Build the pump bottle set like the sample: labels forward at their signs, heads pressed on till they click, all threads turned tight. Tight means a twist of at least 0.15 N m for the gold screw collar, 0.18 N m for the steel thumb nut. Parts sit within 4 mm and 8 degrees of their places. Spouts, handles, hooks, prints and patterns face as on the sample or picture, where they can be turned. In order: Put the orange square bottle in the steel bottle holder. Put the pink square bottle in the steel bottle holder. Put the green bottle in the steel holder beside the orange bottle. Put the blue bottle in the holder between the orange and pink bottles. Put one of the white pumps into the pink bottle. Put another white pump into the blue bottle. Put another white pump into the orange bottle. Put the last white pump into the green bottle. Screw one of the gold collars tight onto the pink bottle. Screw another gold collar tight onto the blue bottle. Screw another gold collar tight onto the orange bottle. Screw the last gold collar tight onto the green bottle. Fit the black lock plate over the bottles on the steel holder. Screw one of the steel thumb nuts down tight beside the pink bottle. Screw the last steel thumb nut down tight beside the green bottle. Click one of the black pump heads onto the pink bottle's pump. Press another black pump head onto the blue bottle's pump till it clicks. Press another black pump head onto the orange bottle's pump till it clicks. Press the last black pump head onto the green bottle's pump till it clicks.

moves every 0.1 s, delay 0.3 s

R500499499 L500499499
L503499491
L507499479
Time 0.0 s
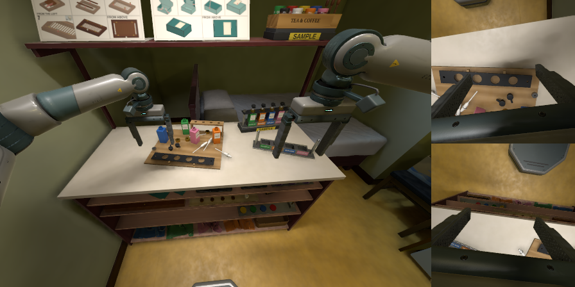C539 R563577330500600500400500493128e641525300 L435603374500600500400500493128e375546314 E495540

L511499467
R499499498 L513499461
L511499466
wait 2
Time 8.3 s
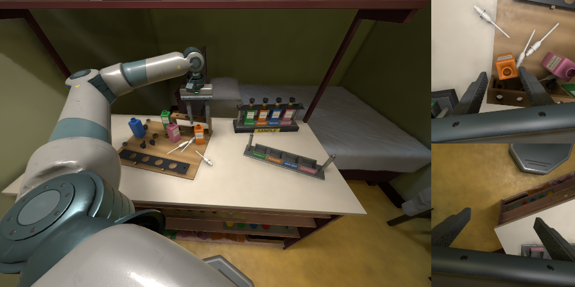C543 R612575270500600500418500557128e655523198 L481603393500600500400500497064e402548362 E534544

hold
hold
hold
L500499498
L500498498
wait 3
L500512498
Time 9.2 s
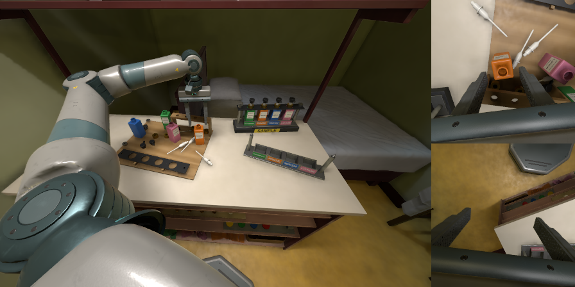C543 R612575270500600500418500557128e654523198 L479604394500600500400500494064e401548362 E534544

L501525498499499500500
L501535498
L500535499
L500526499
L500515499
L500506499
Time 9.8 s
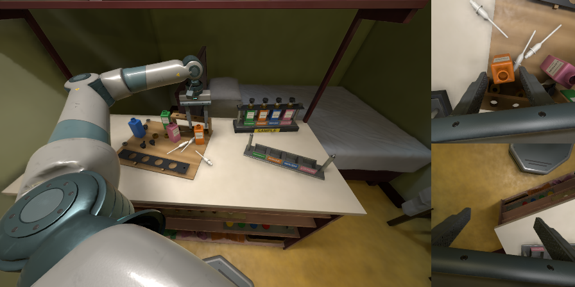C543 R612575270500600500418500557128e654523198 L479610394500600500400500493064e401550362 E534544

hold
hold
L499499499500500500477
hold
hold
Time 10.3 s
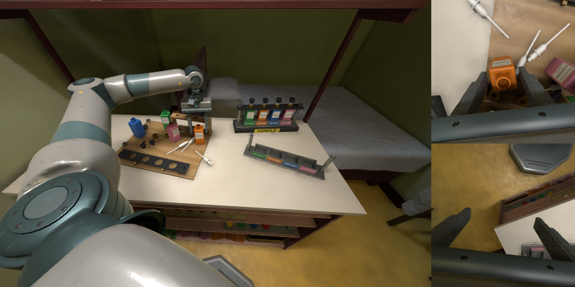C543 R612575270500600500418500557128e654523198 L479617394500600499400500493064e401553362 E534544

L500499499
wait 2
L502486497
L508474494500501500500
L528467484500505499500e522487511
L550469473500508500500e540485519
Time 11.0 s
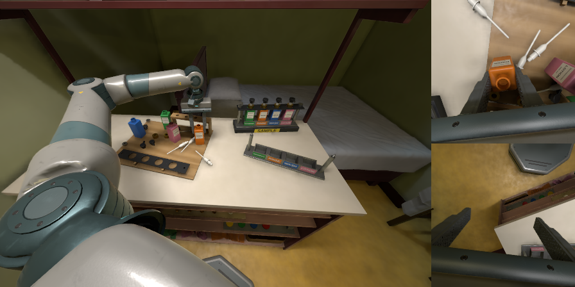C543 R612575270500600500418500557128e654523198 L479617394500600499400500493045e401553362 E534544

L568475465500511500500e554487524
L576480461500512500500e564489525
L580484460500512500500e569490523
L581487460500512499500
L581491461500512499500
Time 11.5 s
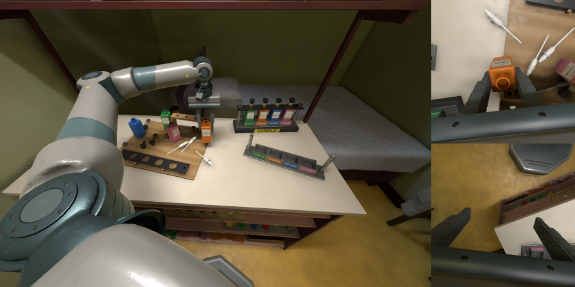C543 R612576270500600500418500557128e655523198 L492608387500600500400500500045e410549366 E534544

L582494463500513499500
L583496465500513499500
L584498467500513500500
L585499471500512499500e588496496
L585499478500512499500
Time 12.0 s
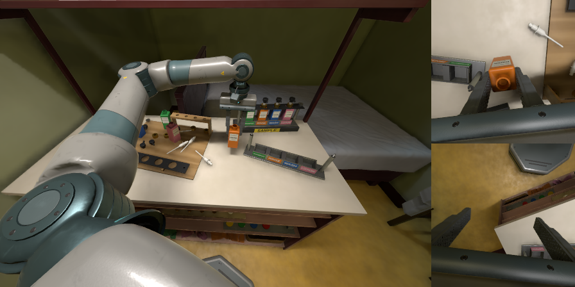C543 R612575270500600500418500557128e654523198 L524602372500600500401500517045e440545374 E534544

L580499492501511499500
L571500506501510499500
L552504512501508499500
L532508512501506499500
L514508507
